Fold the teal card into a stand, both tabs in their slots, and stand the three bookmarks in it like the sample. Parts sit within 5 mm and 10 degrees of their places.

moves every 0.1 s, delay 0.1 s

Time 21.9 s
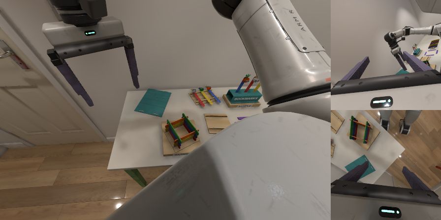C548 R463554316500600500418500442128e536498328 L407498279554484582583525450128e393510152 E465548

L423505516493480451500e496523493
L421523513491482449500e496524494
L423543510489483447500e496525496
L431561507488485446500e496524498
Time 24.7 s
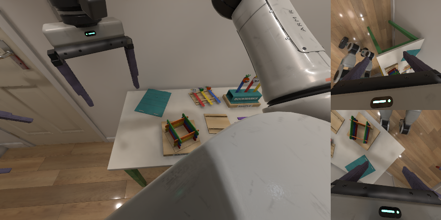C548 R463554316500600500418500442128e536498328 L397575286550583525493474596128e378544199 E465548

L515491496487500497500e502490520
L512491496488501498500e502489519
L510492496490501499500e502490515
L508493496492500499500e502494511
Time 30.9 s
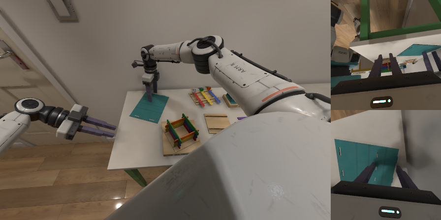C548 R481620387499600498530503595080e533535337 L444608315579562506493500600026e397563236 E465548

hold
hold
R501507501501500499495 L500501501
hold
R501507501501500500495
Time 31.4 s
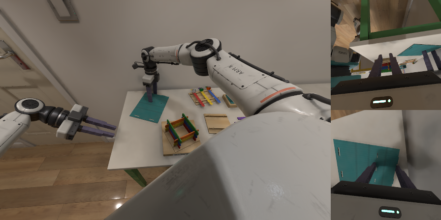C548 R481621387499600497530503595074e532535337 L444608315579562506493500600026e397563237 E465548

hold
hold
R500506501502500499500
R500506500503500499500
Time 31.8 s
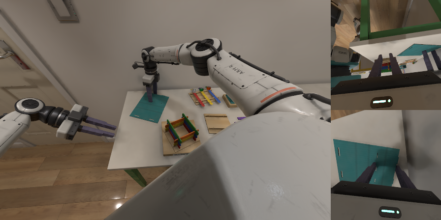C548 R481621387499600498530503595073e532535337 L444607315579562506493500600026e397563237 E465548

R500506500504499499500
R500507500504500498505
R500507500505500498500
R500506499507500497505
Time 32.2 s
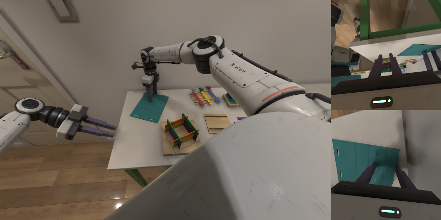C548 R481620387500600501530499595073e534533338 L444607315579562506493500600026e397563237 E465548

R499506499510499497500
R499505498511499497505
R499505498511500496500
R500505498512500496505e503492500
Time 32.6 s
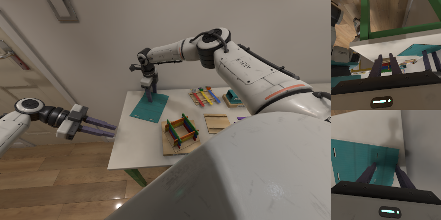C548 R480619387504599514529485594072e537527338 L444607315579562506493500600026e397563237 E465548

R500505498512500496505e502495500
R500506499510500497505e500498500
R500507500506500498505
R501508502502500499505
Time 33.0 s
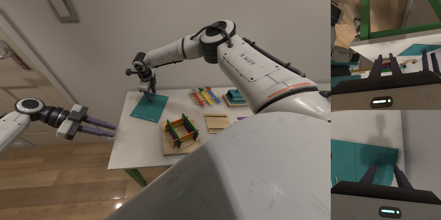C548 R480618386508596528528471591059e537525338 L444607315579562506493500600026e397563237 E465548

R501508503501500499505
R502507503502500499505
R502507503502500499505
R500501501499500500505
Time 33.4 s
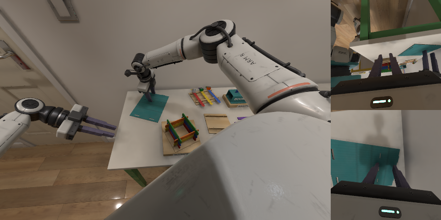C548 R480618386508596528528471591049e537525338 L444607315579562506493500600026e397563237 E465548

R500501501499500500505
R500501501501500500505
R501501500501500500505
R501501500500500500506
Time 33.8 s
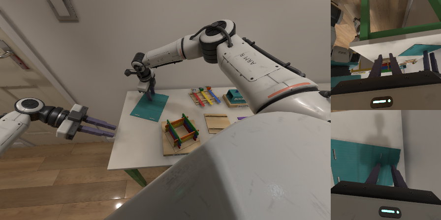C548 R479618385508596528528471592039e537525337 L444607315579562506493500600026e397563236 E465548

hold
hold
R503499509495500501540
R505499517489500503540
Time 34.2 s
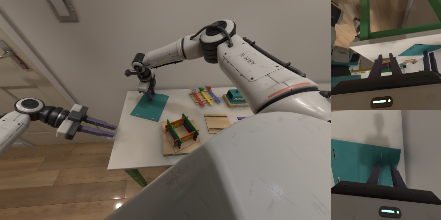C548 R480618386508596526528473592037e537526338 L444607315579562506493500600026e397563236 E465548

R504502513487500504540
R501505504487500504530
R500505500488500504500
R499505499489500504493
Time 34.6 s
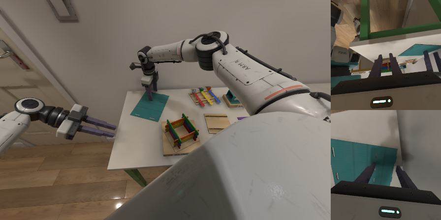C548 R481619390502600506529493595079e533534337 L444608315579562506493500600026e397563236 E465548

R499507499493500502493
R500510499
R500508500
hold
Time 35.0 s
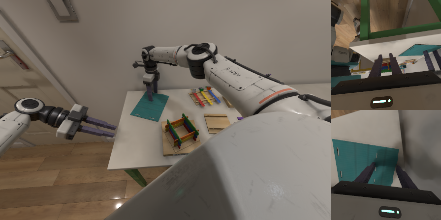C548 R481621390499600497529503596074e529538336 L444607315578562506493500600026e397563237 E465548

R501508501501500499493
hold
hold
hold
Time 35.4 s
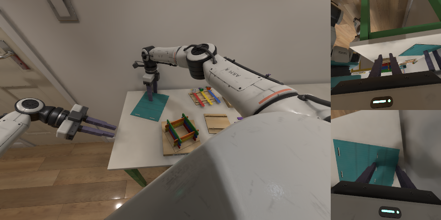C548 R481621390499600497529503596074e529538336 L444608315579562506493500600026e397563237 E465548

hold
hold
hold
R500508500501500499493
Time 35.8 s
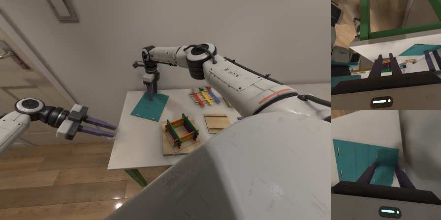C548 R481621390499600497529503596070e529538336 L444608315579562506493500600026e397563237 E465548

hold
R500508499501500500493
hold
hold
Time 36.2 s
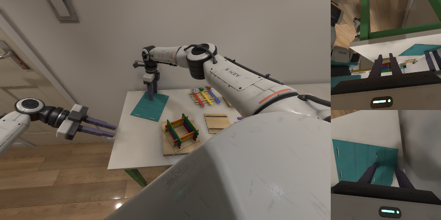C548 R481621390499600497529503596064e530538336 L444607315579562506493500600026e397563236 E465548

R500508499501500499494
hold
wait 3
R500507499502500498500
R500508499504499498500
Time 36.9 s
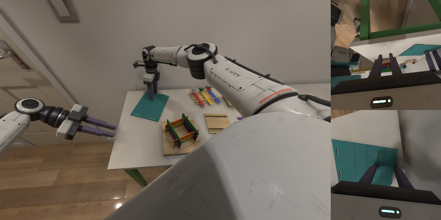C548 R481620390499600498529502596064e530538336 L444607315579562506493500600026e397563237 E465548

R501510499504499498500
R501510500506500498500
R501509499508500497500
R501508499510500496500
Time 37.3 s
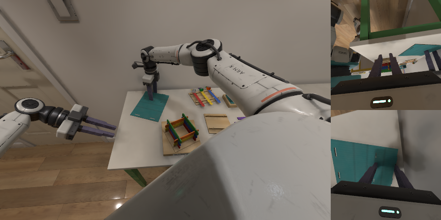C548 R481620391501600506529494595063e534534338 L444607315578562506493500600026e397563237 E465548

R501508499512500495504
R500508498513500495500
R500508497513500496500
R500509497513499496504
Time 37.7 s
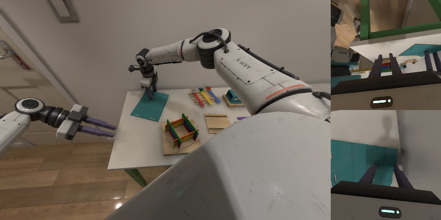C548 R481618390507597523529476593062e537528338 L444607315579562506493500600026e397563237 E465548

R500510497512500496500
R500510496511500496504e499501500
R500511496511500496500e497504500
R501510498511500496493e495505500
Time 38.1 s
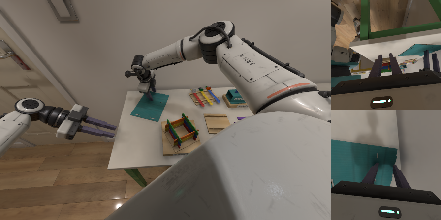C548 R480617389512591539527459587053e537526338 L444607315578562506493500600026e397563237 E465548

R500511498511499496500e495508500
R501510500511499497493
R501511499511500497500
R502510500511500496493e493509499
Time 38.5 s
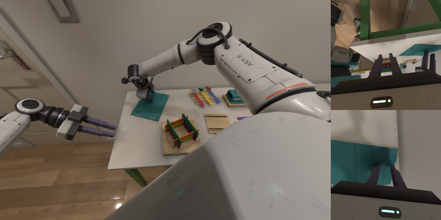C548 R480617387516583553524445580037e534526337 L444608315579562506493500600026e397563237 E465548

R502510499510500497500e495513500
R502509500509500497500e493511499
R502509499509500497500
R502510498509500497500
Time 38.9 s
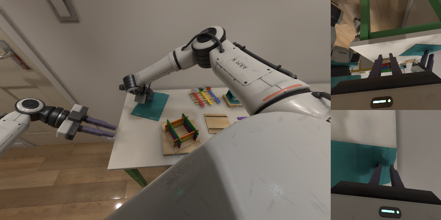C548 R479616386519574564522433571029e531529337 L444607315579562506493500600026e397563237 E465548

R502510498508500497500e491511498
R502511498508500497500e491515498
R502511497507500497500e494516499
Re496510498
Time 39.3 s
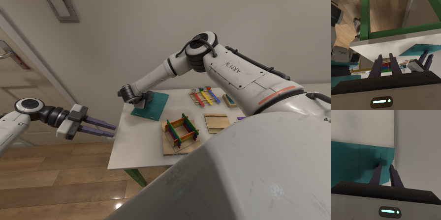C548 R479616386522563574519422560028e528533336 L444607315579562506493500600026e397563237 E465548

hold
hold
hold
R503496505492499502540
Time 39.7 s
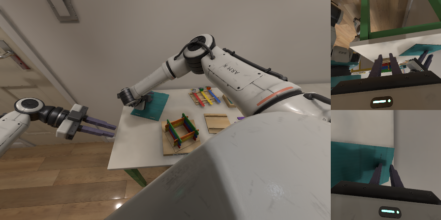C548 R479615386523562575519422559028e527533336 L444607315579562506493500600026e397563237 E465548

R505483511486499504540
R504485511484500505540
R501497506484500505540
R500506504484500505540
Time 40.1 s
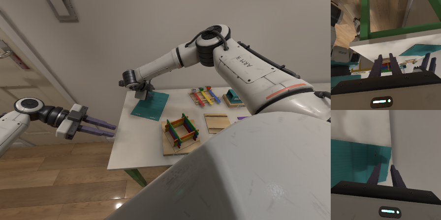C548 R481611389518579558523439576058e536528338 L444607315579562506493500600026e397563236 E465548

R501508504484500505531
R501507503484500505500
R501507503484500505500
R500508503484500505500
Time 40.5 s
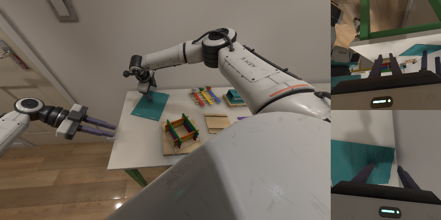C548 R481615390511594533527465590089e540530338 L444607315579562506493500600026e397563236 E465548

R501508502484500505500
R500508502484499505500
R500508501484499505496
R500507500484500505500
